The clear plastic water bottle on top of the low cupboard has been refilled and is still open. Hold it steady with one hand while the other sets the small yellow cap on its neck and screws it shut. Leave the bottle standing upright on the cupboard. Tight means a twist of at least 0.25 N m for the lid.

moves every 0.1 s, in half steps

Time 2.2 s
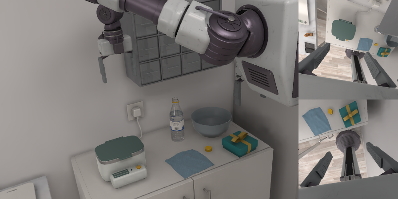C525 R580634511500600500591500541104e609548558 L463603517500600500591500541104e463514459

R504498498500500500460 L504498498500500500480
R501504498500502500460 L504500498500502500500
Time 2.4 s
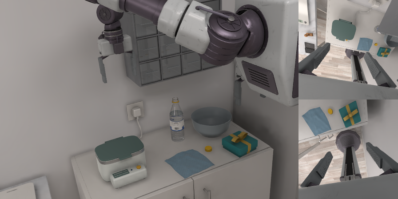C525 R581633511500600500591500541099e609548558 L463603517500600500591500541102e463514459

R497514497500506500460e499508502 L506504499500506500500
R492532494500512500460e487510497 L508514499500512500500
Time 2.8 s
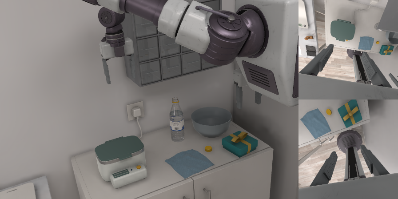C525 R578641510500600500595500532064e606549557 L464607518500600500595500532084e463515459

R472590490500534500500e460534485 L514546501500534500500e499520520
R468604489499540502500e464564484 L516552503500540500500e492536519
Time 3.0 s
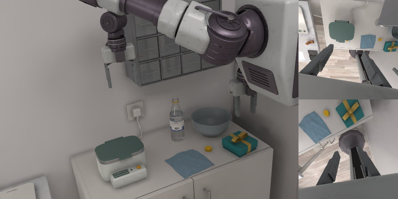C525 R575651509501600500598499520046e601552555 L465612518500600500598500520084e463517461

R466610491500540503500 L517554504500540500500e489546520
R465608495502542501500 L517554504502540501500e492542519
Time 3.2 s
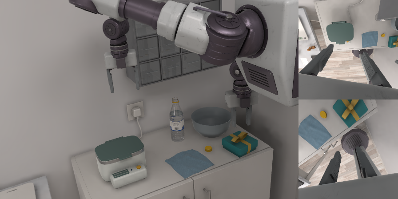C525 R571663509500600500600500506043e598561553 L467618519500600500600500506084e461521462

R464600499500542500500 L519554502502542501500e492544516
R463580514499542502500 L517552501502542501500e495544519
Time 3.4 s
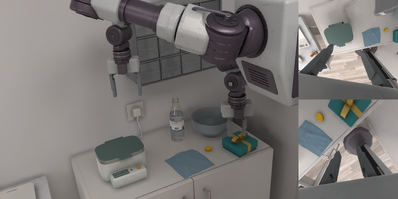C525 R567673509501600500600499491043e597570551 L468624519500600500600500491084e461525464

R462562528500540503500 L517554501500542500500
R456540547502540501500 L520552504501538498500
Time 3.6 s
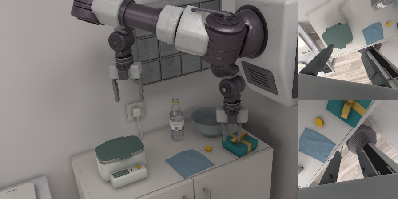C525 R563678512500600500597500477043e597575550 L470629519500600500597500476084e460529465

R454522563502542501500 L523554506503534497500e494548513
R453508573500542503500 L525552507506528492500
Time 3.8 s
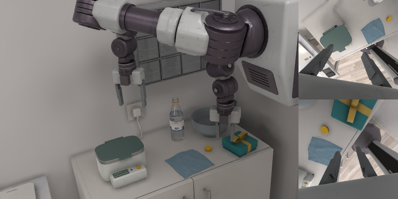C525 R559680518501600500594500466043e597576550 L471633520501600501595499468084e460533467

R455504574499540502500 L528550510510520488500
R457502568500536500500 L534548518515512481500
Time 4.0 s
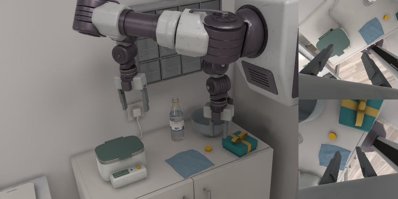C525 R553681527500600500587499450043e598576550 L475640522507600504591495459084e459538466

R467500556502530501500 L540546520519504477500
R477498538502520501500 L542544521522500477500
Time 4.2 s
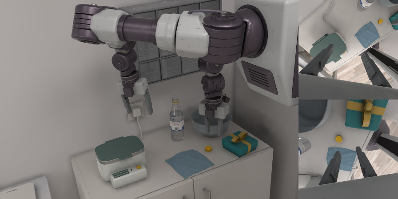C525 R549681533500600500581500442043e597576549 L478645524515598511590490458084e457543464

R487498525502514501500 L543542523525498476500
R495498512 L544540526527496476500
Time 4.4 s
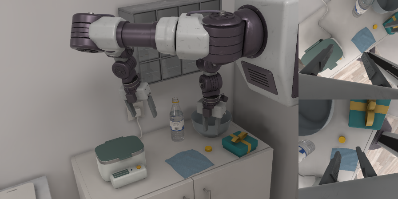C525 R548681534500600500580500439043e596576549 L481648526521596517590488458084e456548461

L542542527529494477500
L541540529531494479500
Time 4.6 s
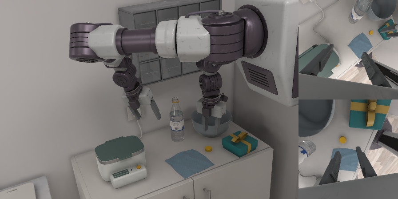C525 R548681535500600500579500439043e596576549 L486654529530591528589484458084e454553458

L540540527532494480500
L537538528534494484500
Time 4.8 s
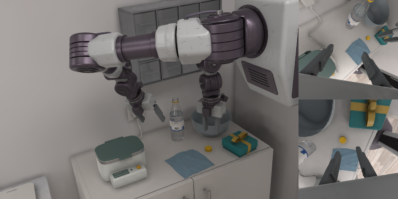C525 R548681535500600500579500439043e596576549 L490658532535585539589483458084e454559454

R501500498 L537538528534494487500
L538536529536492488500e507562482
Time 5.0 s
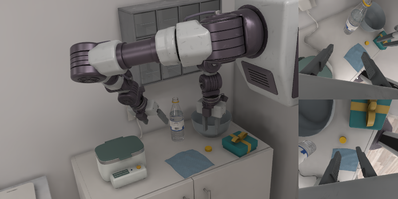C525 R548681535500600501579500439043e596576549 L492661534537580546589483457084e454566452

L537538528537492489500e511566486
L537538528539490490500
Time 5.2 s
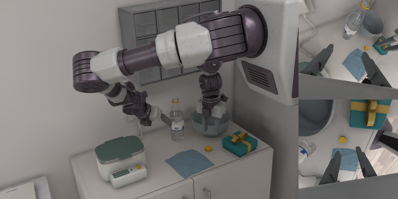C525 R548681535500600500579500439043e596576549 L497666538539571559590486458084e454572450

L534538528539490493500
L532536527539488496500
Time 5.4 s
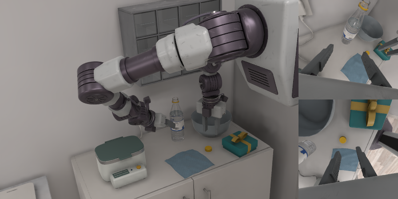C525 R548681535500600500579500439043e596576549 L500670541538561569591489459084e456579449

L531534525540488499500
L529532521536488501500
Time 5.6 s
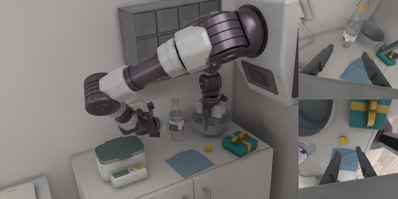C525 R548681535500600501579500439043e596576549 L502674543536552578592494462084e460588448

L524526517530490501500
L518516512522492502500
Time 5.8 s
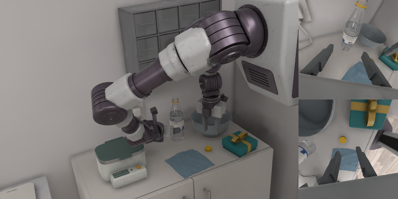C525 R548681535500600501579500439043e596576549 L505677545533544583593498464084e464595448

L514510509514494501500
L509504505510496500500
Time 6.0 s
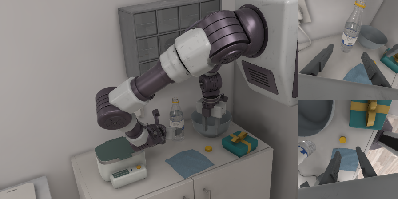C525 R548681535500600500579500439043e596576549 L505678546531541586594500466084e466599448

hold
hold
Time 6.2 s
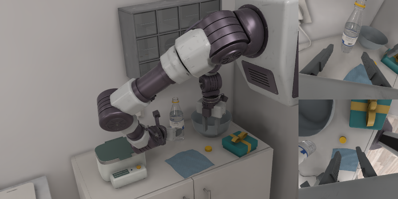C525 R548681535500600501579500439043e596576549 L505678546531540587594500466084e467601447

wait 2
R504498498
R506496499 L506496499
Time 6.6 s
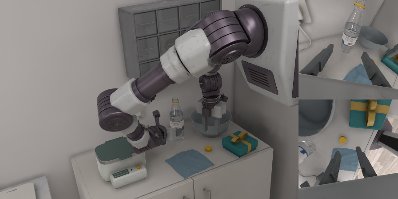C525 R548681535500600500579500439043e596576549 L506678546531540587594500466084e467601448

R506496499
L506496499
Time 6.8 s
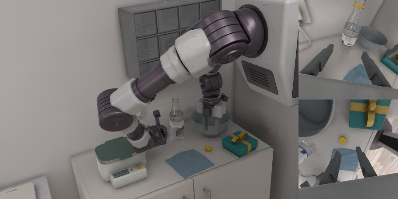C525 R548681535500600500579500439043e596576549 L506678546531540586594500466084e467601448

hold
hold
hold
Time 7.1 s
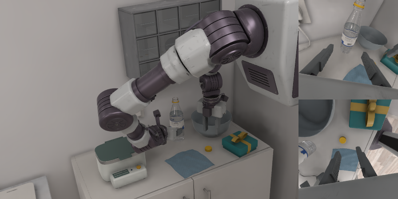C525 R548681535500600501579500439043e596576549 L506677546531540586594500466084e467601448

R503504500 L505502504
R502512501 L507504511
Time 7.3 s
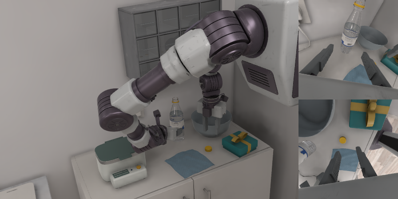C525 R548682535500600501579500439043e596576549 L506678547531540587594500466084e467601448

R499524507 L511508522
R498536512 L513512531
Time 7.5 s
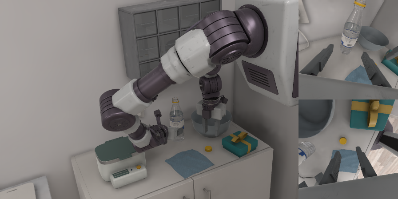C525 R548684536500600500579500439043e596577548 L507679549531540587594500466084e468602449

R494550516 L518516541e526516544
R493558518 L520518548
